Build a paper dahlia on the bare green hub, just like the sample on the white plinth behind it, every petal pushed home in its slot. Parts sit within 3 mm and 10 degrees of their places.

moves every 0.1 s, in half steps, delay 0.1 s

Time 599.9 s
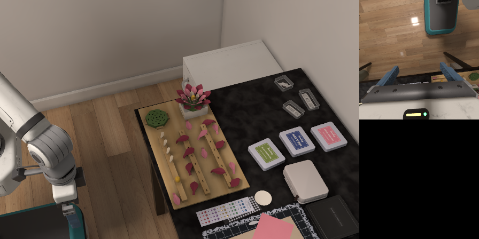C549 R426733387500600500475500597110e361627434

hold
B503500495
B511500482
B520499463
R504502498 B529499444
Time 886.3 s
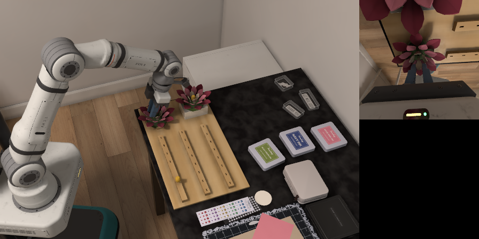C549 R464798516469595490533501406016e412697479

R500502500
hold
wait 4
R500500500499500502500
hold
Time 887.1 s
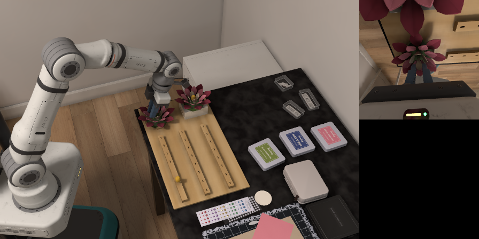C549 R464799516469594490533501406016e412698480

hold
R500500500500502500500
R500500500500502500503
hold
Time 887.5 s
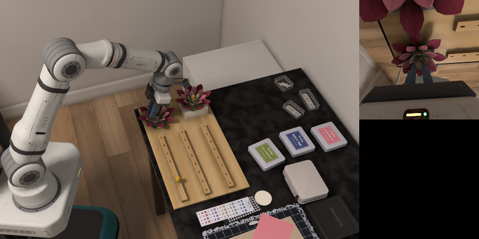C549 R464799516468594490532501405016e412698480

R500498500
R503488502
R506480501500500500497
R504484500
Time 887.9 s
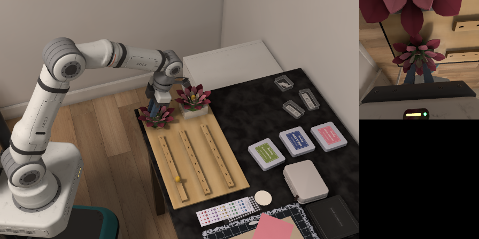C549 R464797516468594490532501405019e412697480

hold
R500500500500500500497
R500500500
R500500500500500500497
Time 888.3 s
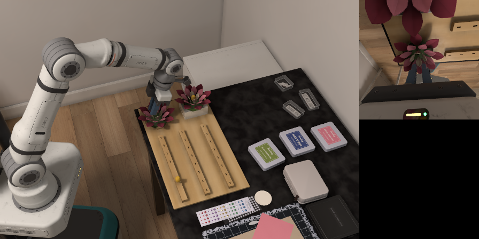C549 R465796516468594490532501405013e412697479

hold
R500500500500500500497
hold
R500500500500500500497
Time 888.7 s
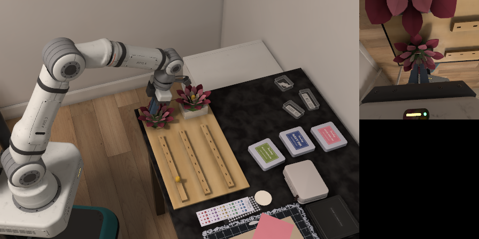C549 R465796516468594490532501405004e412697480

hold
hold
hold
R500504500
R500510500
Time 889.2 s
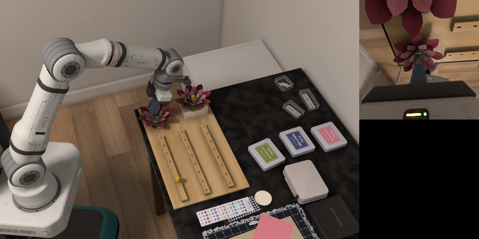C549 R465797516468594490532501405000e412698480

R500512500
R500508500
R500504500
hold
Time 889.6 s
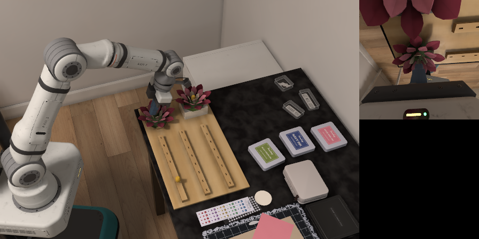C549 R465798516468594490532501405000e413698480

hold
hold
R502484497498502499500
R505472489497506498525
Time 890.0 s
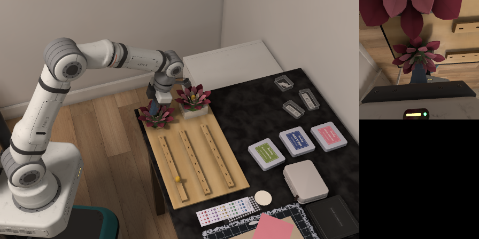C549 R465797516468594490531500405000e412698480

R512472462495522492500
R522482436491540487500
R529490417488554485500
R531494409487560483500
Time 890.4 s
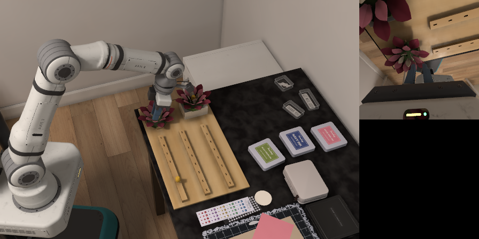C549 R468793506472596491511494401022e410695475

R533496405487562483500
R533496405489562484500
R533496405492562483500
R532494404493562484500
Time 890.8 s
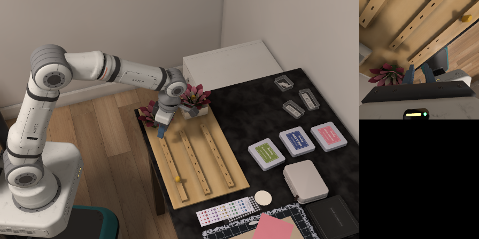C549 R476792483482598495458488410025e407691463

R532494404493562484500
R533498405495562485500
R533496405497562486500
R533496410497560486500
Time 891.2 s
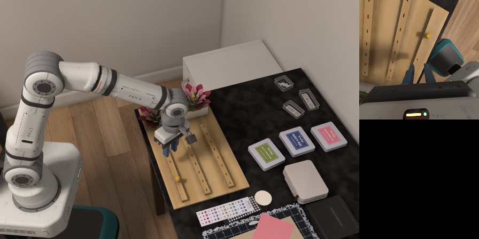C549 R483791463491600498420492440025e405690456

R528500421499552487500
R522506436499542490500
R513514461499526494500
R505520484499510497500
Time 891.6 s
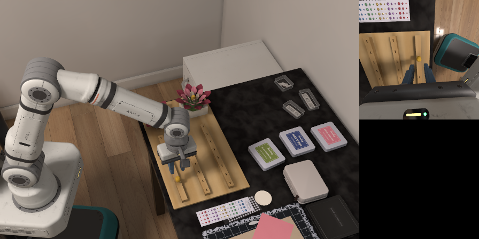C549 R488793449498600499405498468025e406690451

R502514497
hold
R500500500500500500500
hold
hold
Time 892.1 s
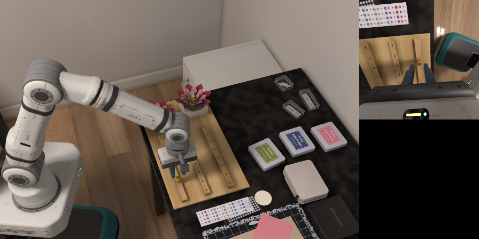C549 R488795448498600499405498469025e407691451

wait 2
R500512500501500498500
R498524499505500496500
R498524499
R500518500
